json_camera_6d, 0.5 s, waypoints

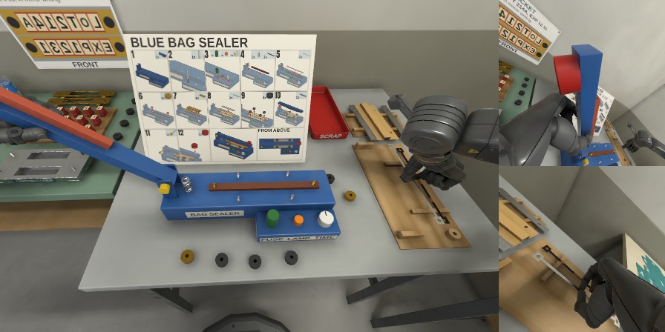R 387 36 510, -1 63 77, 99 -11 11, 0, tips 18 38 106, 19 52 108, 7 44 68, -10 41 60, -22 41 54. L -295 -63 309, 98 9 17, 4 77 -64, 16, tips 15 -25 124, 15 -66 126, 6 -45 62, -10 -43 55, -22 -41 51. Base. Head -4 40. Camera 445, 1 -64 -77
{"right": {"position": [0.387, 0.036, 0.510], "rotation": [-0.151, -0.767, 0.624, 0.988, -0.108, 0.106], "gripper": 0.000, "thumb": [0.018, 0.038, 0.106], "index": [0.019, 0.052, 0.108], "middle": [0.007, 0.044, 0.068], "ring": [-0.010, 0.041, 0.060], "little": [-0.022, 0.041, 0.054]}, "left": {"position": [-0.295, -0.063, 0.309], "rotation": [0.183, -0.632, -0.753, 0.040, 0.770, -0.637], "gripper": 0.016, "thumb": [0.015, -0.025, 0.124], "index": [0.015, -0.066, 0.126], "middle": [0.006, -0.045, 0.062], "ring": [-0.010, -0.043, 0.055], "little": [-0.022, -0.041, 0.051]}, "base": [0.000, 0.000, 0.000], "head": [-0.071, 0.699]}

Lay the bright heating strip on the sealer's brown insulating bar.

{"right": {"position": [0.328, 0.001, 0.455], "rotation": [0.124, -0.764, 0.633, 0.992, 0.106, -0.067], "gripper": 0.000, "thumb": [0.018, 0.041, 0.104], "index": [0.020, 0.049, 0.105], "middle": [0.007, 0.044, 0.068], "ring": [-0.010, 0.042, 0.060], "little": [-0.021, 0.041, 0.054]}, "left": {"position": [-0.294, -0.063, 0.308], "rotation": [0.182, -0.632, -0.753, 0.039, 0.770, -0.637], "gripper": 0.001, "thumb": [0.017, -0.040, 0.120], "index": [0.017, -0.051, 0.122], "middle": [0.006, -0.045, 0.062], "ring": [-0.010, -0.043, 0.055], "little": [-0.021, -0.041, 0.051]}, "base": [0.000, 0.000, 0.000], "head": [-0.070, 0.699]}
